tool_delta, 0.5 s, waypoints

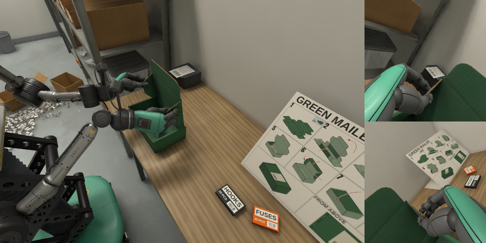R -32 431 466, 53 38 76, 82 -3 -57, 0, tips 17 41 123, 22 57 127, 5 55 125, -10 42 56, -22 41 51. L -144 432 630, 90 37 24, 25 4 -97, 1, tips 18 -42 123, 21 -59 126, 6 -58 127, -10 -42 56, -22 -42 50. Base. Camera 1394, 1 72 70, 100 -1 0

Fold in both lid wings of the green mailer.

R464480491503512496500t503526487i497478491m500485492r500500500l501499500 L462521489497511505499t502474487i499521491m499520489r500501501l501500500
